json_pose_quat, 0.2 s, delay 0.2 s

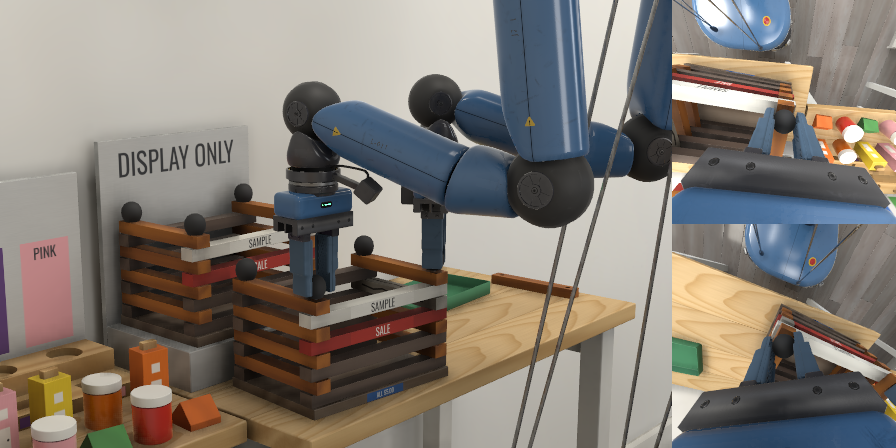R 308 44 979, 0 0 -100, -51 86 0, 28. L 331 269 979, 0 0 -100, 10 99 0, 29. Base. Camera -595 1233 1323, 66 -72 -19, -74 -68 -1
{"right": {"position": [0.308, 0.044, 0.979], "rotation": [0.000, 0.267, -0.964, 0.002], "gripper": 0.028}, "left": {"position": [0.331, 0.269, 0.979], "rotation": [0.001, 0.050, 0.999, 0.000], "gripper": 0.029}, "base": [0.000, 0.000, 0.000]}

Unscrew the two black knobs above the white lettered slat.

{"right": {"position": [0.309, 0.044, 0.980], "rotation": [-0.001, 0.677, -0.736, 0.002], "gripper": 0.000}, "left": {"position": [0.330, 0.268, 0.980], "rotation": [0.001, -0.415, 0.910, 0.000], "gripper": 0.000}}
